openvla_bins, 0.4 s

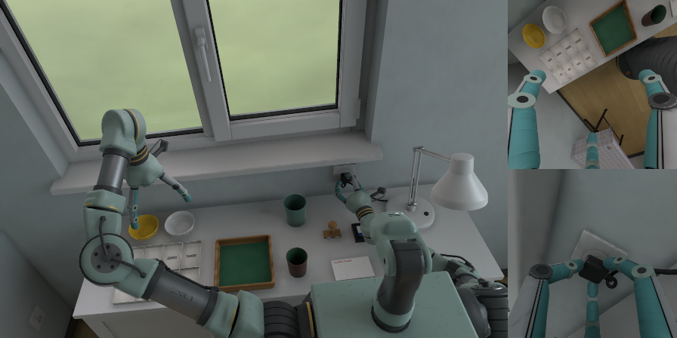R 346 40 1440, -23 -71 67, 6 67 74, 35, tips 0 -23 145, 23 14 146, -23 14 145. L -253 82 989, 11 72 68, 99 -11 -5, 142, tips 0 82 147, 71 -41 147, -71 -41 147. Camera 1158, -11 -72 -68

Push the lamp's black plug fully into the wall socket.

128 123 134 128 128 128 36 128 128 128 128 128 127 128 128 128 128 128 128 128 128 128 255 128 128 128 128 128 128 128 128 128
